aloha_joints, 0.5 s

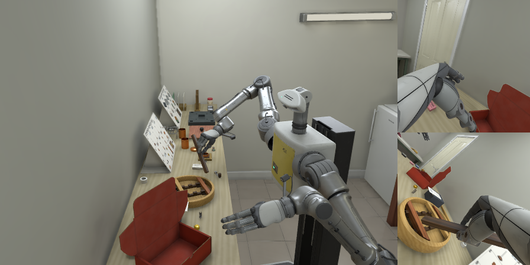R joints 68 127 -90 134 -132 -14 -148, 427 -368 169, 58 18 -80, 60 56 56, 7, tips 16 34 134, 17 65 136, 7 48 68, -11 46 61. L joints -10 62 51 129 -113 63 -107, 479 433 309, 70 -51 -50, -69 -67 -28, 104, tips 9 10 133, 25 -112 135, 6 -113 135, -11 -113 131. Torso joints 676. Base. Camera 752 1268 948, -18 -91 -37, -98 20 -2
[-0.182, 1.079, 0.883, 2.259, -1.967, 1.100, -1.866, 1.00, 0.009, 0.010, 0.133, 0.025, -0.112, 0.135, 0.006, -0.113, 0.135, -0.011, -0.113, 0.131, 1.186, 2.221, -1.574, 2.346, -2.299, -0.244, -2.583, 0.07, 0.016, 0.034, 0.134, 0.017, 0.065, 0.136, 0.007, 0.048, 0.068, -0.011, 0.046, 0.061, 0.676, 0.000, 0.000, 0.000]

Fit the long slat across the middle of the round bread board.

[-0.183, 1.079, 0.886, 2.259, -1.964, 1.101, -1.867, 1.00, 0.009, 0.010, 0.133, 0.025, -0.112, 0.135, 0.006, -0.113, 0.135, -0.011, -0.113, 0.131, 1.200, 1.933, -1.414, 2.319, -1.995, 0.202, -2.487, 0.00, 0.017, 0.048, 0.130, 0.019, 0.052, 0.131, 0.007, 0.049, 0.068, -0.011, 0.045, 0.061, 0.676, 0.000, 0.000, 0.000]
